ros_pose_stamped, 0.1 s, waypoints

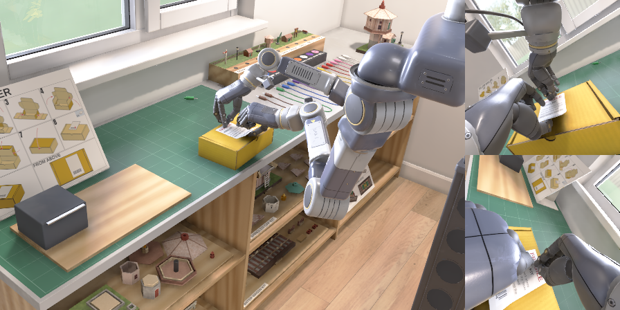R 640 -40 839, 5 6 -100, 62 78 8, 0, tips 14 46 120, 23 49 125, 3 48 124, -13 51 122, -28 53 110. L 566 -41 848, 58 3 -81, -78 -26 -57, 18, tips 15 -23 123, 15 -68 125, 6 -44 73, -10 -39 65, -22 -40 59. Base. Camera -250 1116 1572, 51 -70 -50, -78 -62 6
right_pose: {position: {x: 0.6398, y: -0.0398, z: 0.8395}, orientation: {x: 0.329, y: 0.944, z: 0.035, w: 0.014}}
right_gripper: {position: 0.0000}
right_thumb: {thumb_x: 0.0135, thumb_y: 0.0459, thumb_z: 0.1205}
right_index: {index_x: 0.0230, index_y: 0.0492, index_z: 0.1254}
right_middle: {middle_x: 0.0034, middle_y: 0.0483, middle_z: 0.1244}
right_ring: {ring_x: -0.0126, ring_y: 0.0512, ring_z: 0.1220}
right_little: {little_x: -0.0276, little_y: 0.0530, little_z: 0.1096}
left_pose: {position: {x: 0.5658, y: -0.0414, z: 0.8481}, orientation: {x: -0.761, y: 0.574, z: -0.232, w: 0.197}}
left_gripper: {position: 0.0177}
left_thumb: {thumb_x: 0.0152, thumb_y: -0.0233, thumb_z: 0.1233}
left_index: {index_x: 0.0151, index_y: -0.0675, index_z: 0.1252}
left_middle: {middle_x: 0.0064, middle_y: -0.0443, middle_z: 0.0732}
left_ring: {ring_x: -0.0099, ring_y: -0.0394, ring_z: 0.0651}
left_little: {little_x: -0.0218, little_y: -0.0396, little_z: 0.0585}
base: {forward: 0.0000, left: 0.0000, turn_left: 0.000}

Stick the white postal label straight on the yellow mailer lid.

right_pose: {position: {x: 0.6389, y: -0.0414, z: 0.8367}, orientation: {x: 0.329, y: 0.944, z: 0.031, w: 0.012}}
right_gripper: {position: 0.0006}
right_thumb: {thumb_x: 0.0124, thumb_y: 0.0422, thumb_z: 0.1211}
right_index: {index_x: 0.0235, index_y: 0.0513, index_z: 0.1259}
right_middle: {middle_x: 0.0029, middle_y: 0.0504, middle_z: 0.1260}
right_ring: {ring_x: -0.0126, ring_y: 0.0511, ring_z: 0.1221}
right_little: {little_x: -0.0277, little_y: 0.0529, little_z: 0.1096}
left_pose: {position: {x: 0.5595, y: -0.0423, z: 0.8495}, orientation: {x: -0.760, y: 0.575, z: -0.230, w: 0.196}}
left_gripper: {position: 0.0191}
left_thumb: {thumb_x: 0.0151, thumb_y: -0.0214, thumb_z: 0.1255}
left_index: {index_x: 0.0148, index_y: -0.0670, index_z: 0.1252}
left_middle: {middle_x: 0.0063, middle_y: -0.0439, middle_z: 0.0739}
left_ring: {ring_x: -0.0098, ring_y: -0.0393, ring_z: 0.0649}
left_little: {little_x: -0.0217, little_y: -0.0397, little_z: 0.0587}
base: {forward: 0.0005, left: 0.0006, turn_left: 0.000}
